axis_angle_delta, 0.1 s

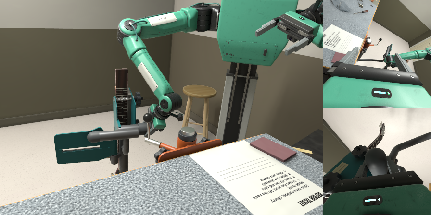R 456 -398 798, -23 -56 -80, 72 45 -52, 54. L 557 37 1236, 55 -70 -46, -62 -71 33, 110. Camera 1388 -82 1309, -89 -24 -38, -28 96 6

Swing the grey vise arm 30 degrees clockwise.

right position: -2.2 3.2 0.1; rotation: 0.00 0.14 -0.99 5.5; gripper: 4.4
left position: 0.0 0.1 0.0; rotation: -0.74 -0.55 0.39 0.1
